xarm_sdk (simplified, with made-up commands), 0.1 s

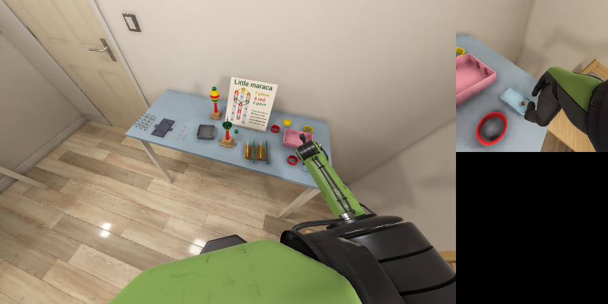R 408 -496 60, 22 -6 -97, -28 -96 0, 7, tips 18 31 106, 18 63 108, 7 43 74, -10 40 66. Base. Head -12 55. Camera 121 -15 713, 56 -12 -82, -21 -98 0
arm.set_servo_cartesian([407.8, -496.3, 59.7, -179.9, -13.0, -16.3])
arm.set_gripper_position(60)
arm.move_thumb(17.7, 31.2, 106.2)
arm.move_index(17.7, 62.6, 108.4)
arm.move_middle(6.7, 43.3, 74.1)
arm.move_ring(-9.9, 40.0, 65.7)
base.move(0.0, 0.0, 0.0)
head.move(-12.0, 54.9)

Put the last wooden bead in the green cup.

arm.set_servo_cartesian([412.9, -505.5, 43.4, -179.9, -12.5, -12.3])
arm.set_gripper_position(61)
arm.move_thumb(17.5, 30.8, 106.4)
arm.move_index(18.1, 61.9, 108.4)
arm.move_middle(6.6, 43.5, 74.0)
arm.move_ring(-9.9, 40.4, 65.1)
